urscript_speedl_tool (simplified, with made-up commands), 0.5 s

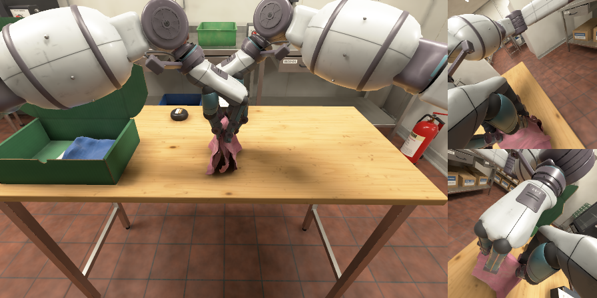R -3 288 524, -1 100 1, -100 -1 0, 0, tips 22 45 154, 31 62 155, 6 59 154. L 5 287 438, 0 100 1, -100 0 0, 0, tips 19 -46 154, 30 -63 155, 4 -62 154. Base. Head 0 37. Camera 414, 0 60 80, 100 0 0

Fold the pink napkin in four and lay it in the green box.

right: speedl(in_tool([-0.009, 0.022, -0.076, 0.00, 0.00, 0.00]), a=5)
right: rq_move(255)
right: set_thumb([0.000, 0.000, 0.000])
right: set_index([0.000, 0.000, 0.000])
right: set_middle([0.000, 0.000, 0.000])
left: speedl(in_tool([-0.009, 0.017, -0.077, 0.00, 0.00, 0.00]), a=5)
left: rq_move(255)
left: set_thumb([0.000, 0.000, 0.000])
left: set_index([0.000, 0.000, 0.000])
left: set_middle([0.000, 0.000, 0.000])
set_base([0.000, 0.000, 0.000])
set_head([0.00, 0.00])
